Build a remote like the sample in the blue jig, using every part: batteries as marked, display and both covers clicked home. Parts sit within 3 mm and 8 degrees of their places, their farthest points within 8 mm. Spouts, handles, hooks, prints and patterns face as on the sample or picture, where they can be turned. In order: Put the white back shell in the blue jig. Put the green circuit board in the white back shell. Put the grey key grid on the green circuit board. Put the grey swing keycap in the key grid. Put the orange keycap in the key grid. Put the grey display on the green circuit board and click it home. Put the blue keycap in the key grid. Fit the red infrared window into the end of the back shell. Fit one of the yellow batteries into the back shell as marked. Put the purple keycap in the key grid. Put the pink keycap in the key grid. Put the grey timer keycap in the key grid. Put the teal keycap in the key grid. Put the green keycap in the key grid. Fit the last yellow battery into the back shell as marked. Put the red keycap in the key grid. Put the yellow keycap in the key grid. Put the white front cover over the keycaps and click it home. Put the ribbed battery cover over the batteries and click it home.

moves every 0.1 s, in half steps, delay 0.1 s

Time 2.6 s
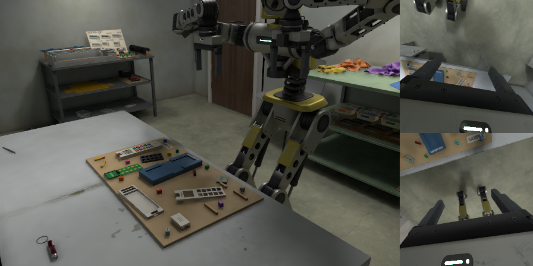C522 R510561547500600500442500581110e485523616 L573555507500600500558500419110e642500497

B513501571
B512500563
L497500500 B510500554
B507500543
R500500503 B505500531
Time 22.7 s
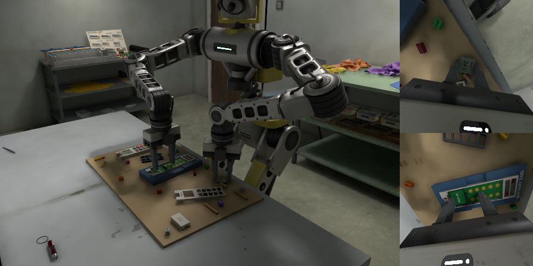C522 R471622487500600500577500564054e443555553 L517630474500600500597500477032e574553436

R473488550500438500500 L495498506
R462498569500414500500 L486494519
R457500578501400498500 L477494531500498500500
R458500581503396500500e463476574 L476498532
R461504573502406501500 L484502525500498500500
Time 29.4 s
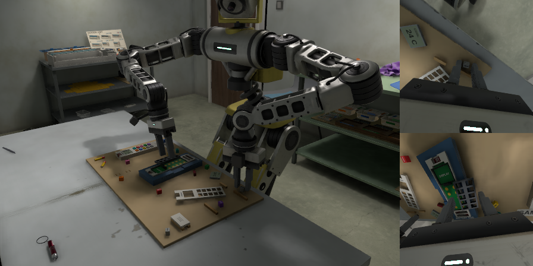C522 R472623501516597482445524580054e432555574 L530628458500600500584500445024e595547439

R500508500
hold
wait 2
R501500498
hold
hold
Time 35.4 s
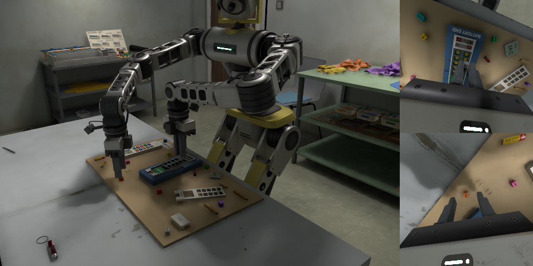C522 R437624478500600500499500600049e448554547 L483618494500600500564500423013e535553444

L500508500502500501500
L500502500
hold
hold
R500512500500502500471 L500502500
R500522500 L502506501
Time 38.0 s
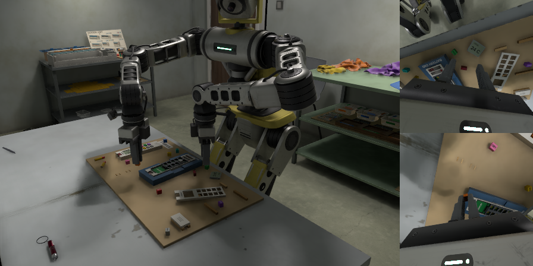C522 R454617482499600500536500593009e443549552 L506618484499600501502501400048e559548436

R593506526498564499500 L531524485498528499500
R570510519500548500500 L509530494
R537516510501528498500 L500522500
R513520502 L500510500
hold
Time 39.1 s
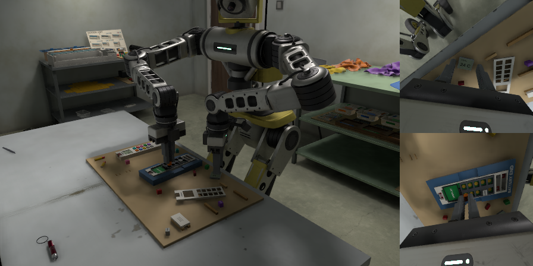C522 R475620487500600500577500564009e444552551 L514624480500600500479500402048e566549435

R500514497 L500528500
R500518500 L500516500
L500508500
R500504500
L500500500
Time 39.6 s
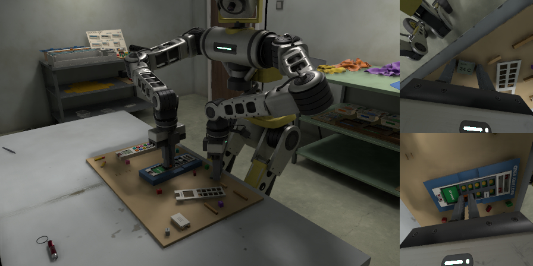C522 R475623487500600500577500564009e445554551 L514630480500600500479500402048e565551435

hold
R499500502500500500514 L500500500500500500478
hold
R500500500
hold
R500498500
R500484500
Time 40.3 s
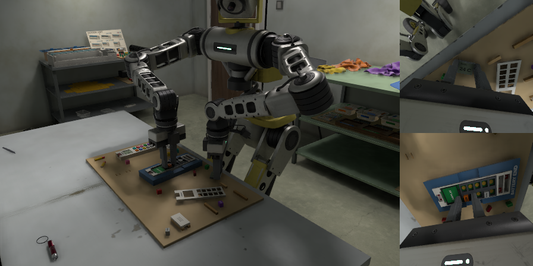C522 R475623487500600500577500564023e445554551 L514630480500600500479500402037e565551435

R499470504 L500494500
R497474528500504500500 L500462500
R491486556500510500500 L497432500500496500500
R485496588500516500500 L489440502500476500500
R482500609500518500500 L479470502501450498500
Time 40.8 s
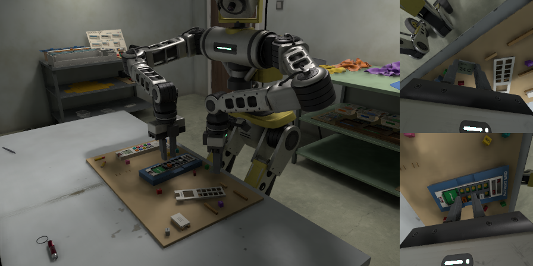C522 R474618493500600500579500561023e441551556 L513622480499600500480500402037e567548435

R481500617500520500500 L467490501500422500500
R481500617503520500500 L459498502500402500500e465510504
R482502619503520500500 L454500501500392500500e461512506
R481502620500522500500 L454500501500390500500e462514507
R481502620500522500500 L456500502499392502500e465512507
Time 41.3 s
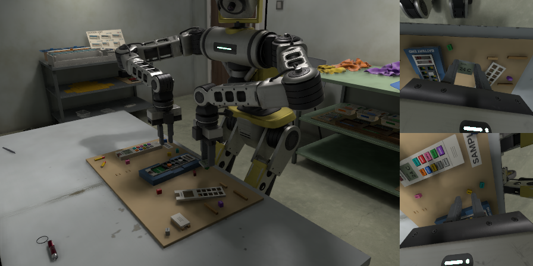C522 R469618523500600500589500546023e430550582 L505618481500600500550500413037e559549436

R482502616503520500500 L456500502499392502500e464512508
R486506597503516500500 L454500501500392500500
R489514572501512498500 L454500501500390500500
R493526540500506500500e509502539 L456500502499390502500
R497532515502502501500 L456502502499392502500
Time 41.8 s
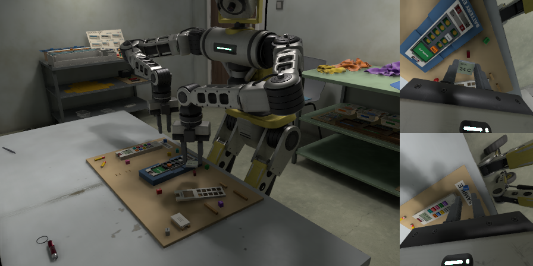C522 R465620550500600499595500531023e429549611 L493618481500600500600500495037e550553438

R498522499 L454500501500392503500
L456500500500390500500
R500500500 L457500501500390500500
L456500502500392500500
R500500500 L456500502499392502500
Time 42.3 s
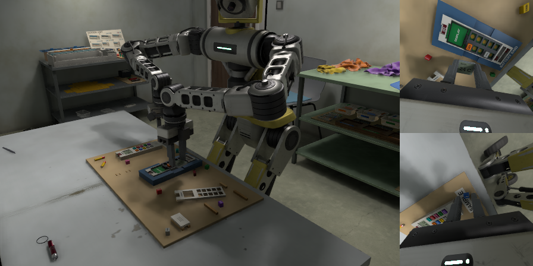C522 R465624552500600500595500530023e430550612 L481618482500600500557500582037e541557442

L453500503499392502500
L456500502500392500500e465508521
L457500501500394500500
L462504502499410502500
L473512503500432500500
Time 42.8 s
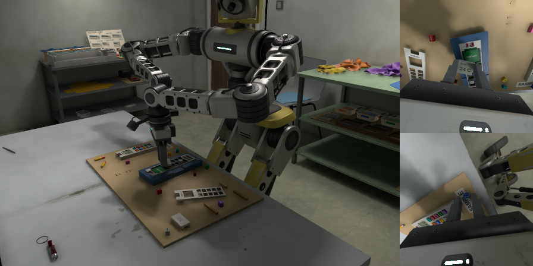C522 R465624552500600500595500530023e430550612 L469618482501600500463500593037e532560448

L486518499500462500500
L496522499
L500516500
hold
L500500500
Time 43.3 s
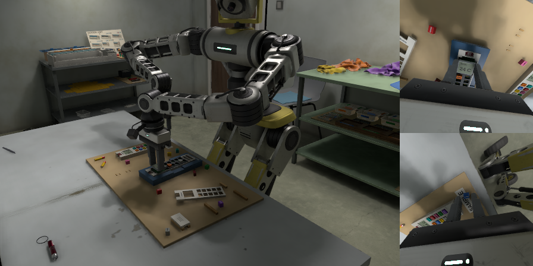C522 R465624552500600500595500530023e430550612 L465622483501600500436500577037e529563451

hold
R500502500
R500512500 L500502500
R500520500500502500500 L500504500
R500520500 L499504502
R500514500
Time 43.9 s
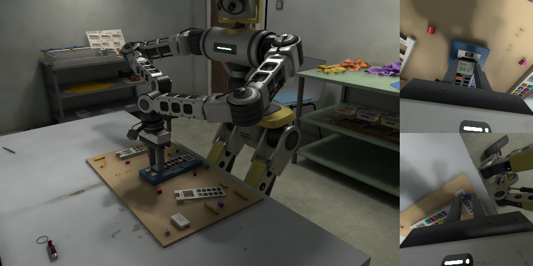C522 R465627552500600500596500529023e430551612 L465623483501600500436500577037e530564451

R500508500
hold
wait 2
L500502500
hold
L501506498
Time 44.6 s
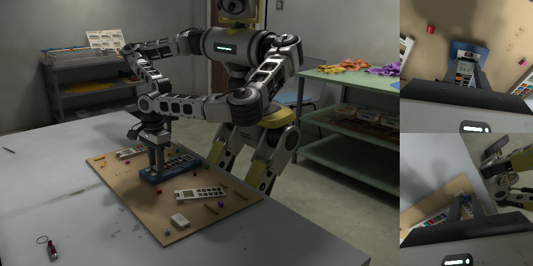C522 R465628552500600500596500529023e430553611 L465623483501600500436500577037e529564451

L500510500
hold
L500504500
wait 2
L500504500500500500510
L500502500500500500506
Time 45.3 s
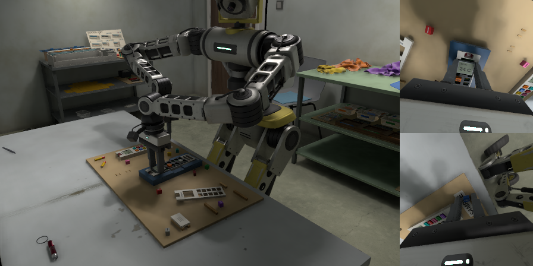C522 R465628552500600500596500529023e430553611 L465624483500600500436500577037e529564451

hold
hold
L500496500
L500490500
L500488500
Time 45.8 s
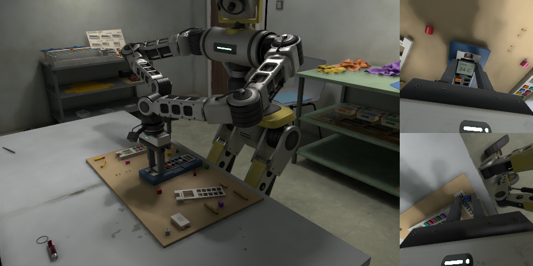C522 R465628552500600500596500529023e430553611 L465624483500600500436500577043e529564451

L500492500
hold
hold
hold
L500500500500500500471
hold
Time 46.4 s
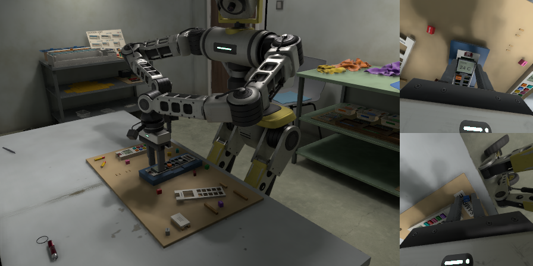C522 R465628552500600500596500529023e430553611 L465623483500600500436500577043e529564451

hold
hold
L503502502
L508502506500498500500
L511504506
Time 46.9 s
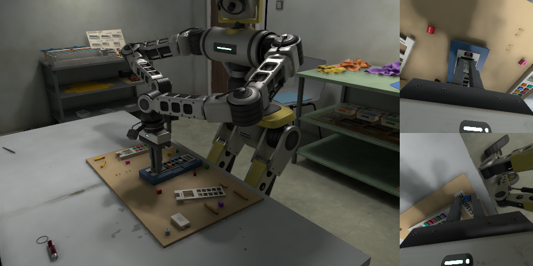C522 R465628552500600500596500529023e430553611 L465623483500600500436500577014e530564451

L506506502
L502510501
L499512502
L500518503
L502524501
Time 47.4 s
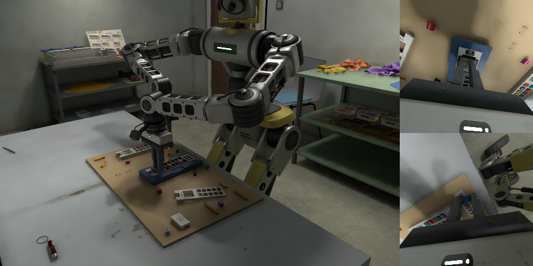C522 R465628552500600500596500529023e430552611 L466624483500600500435500576014e530564451

L502530501
L502534501
L502536501
hold
L502532501
L503524500
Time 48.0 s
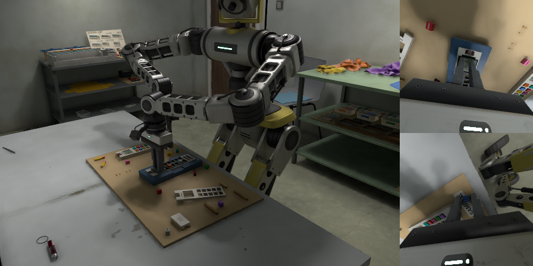C522 R465628552500600500596500529023e430553611 L466624484500600500435500576014e530565451

L503514500
L503506500
L502504501
L502504501
hold
hold
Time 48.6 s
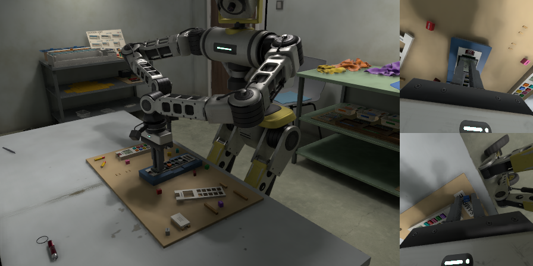C522 R465628552500600500596500529023e430553611 L466624484500600500435500576014e530564451

L502502501
hold
L500510500
L500518500
L501524498
L501532498
L501538498
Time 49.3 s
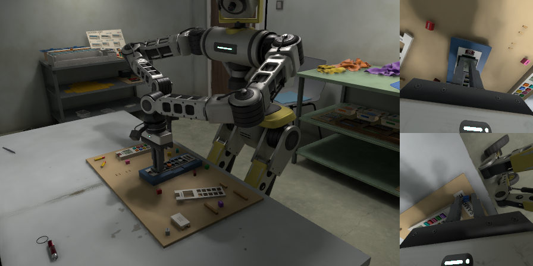C522 R465628552500600500596500529023e430552611 L466624484500600500435500576014e530564451

L503544500
L503544500
hold
L503532500
L503520500
L503510500
